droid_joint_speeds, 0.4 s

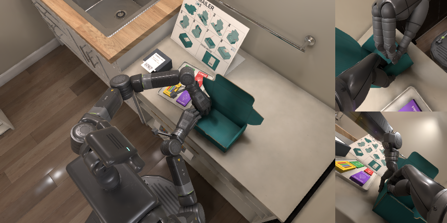R joints 27 2 -57 112 -37 -61 48, 477 105 869, 66 21 -72, 69 22 69, 0, tips 15 45 123, 21 54 126, 4 49 125, -13 51 122, -28 53 109. L joints 70 32 -65 77 95 -74 -54, 533 108 809, 0 3 -100, 1 100 3, 3, tips 14 -39 123, 16 -57 125, 4 -56 123, -12 -56 120, -27 -56 109. Torso joints 227. Base. Camera 100 -290 1979, 24 39 -89, 74 -66 -9

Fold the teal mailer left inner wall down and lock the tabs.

[-0.06, 0.02, 0.00, -0.07, -0.07, 0.10, 0.08, 1.00, 0.009, 0.070, -0.038, -0.003, -0.038, -0.019, 0.002, -0.021, -0.009, 0.000, -0.006, 0.000, 0.000, -0.007, 0.000, 0.00, -0.01, 0.00, -0.01, 0.00, 0.00, -0.01, 1.00, 0.000, 0.000, 0.000, 0.000, 0.000, 0.000, 0.000, 0.000, 0.000, 0.000, 0.000, 0.000, 0.000, 0.000, 0.000, -0.001, 0.000, 0.000, 0.000]
